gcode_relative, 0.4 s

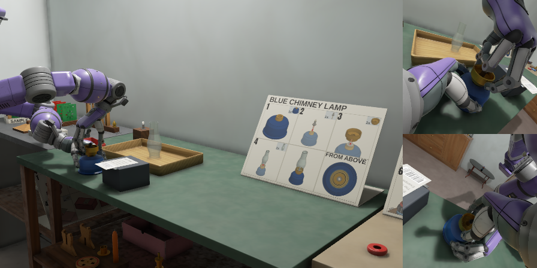R 545 -107 89, 0 0 -100, -92 -39 0, 48, tips 15 15 125, 24 77 126, 7 78 125, -10 40 66. L 544 -97 30, 27 -79 -55, -95 -33 0, 79, tips 15 1 124, 24 -93 125, 6 -94 126, -10 -43 56. Base. Camera 484 -1656 482, 28 93 -22, 96 -29 0

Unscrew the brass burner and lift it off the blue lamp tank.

T1 G91 G1 X1.4 Y0.4 Z0.2 A0.0 B-0.1 C32.6 S28.6
T1 M100 (thumb) 1.7 25.8 -6.0
T1 M100 (index) -1.1 -12.5 -2.5
T1 M100 (middle) -1.1 -11.7 -3.4
T1 M100 (ring) 0.0 0.0 -3.2
T2 G91 G1 X0.0 Y0.0 Z0.0 A0.0 B0.0 C0.0 S64.3
T2 M100 (thumb) 1.1 -1.0 0.7
T2 M100 (index) -0.9 1.0 0.0
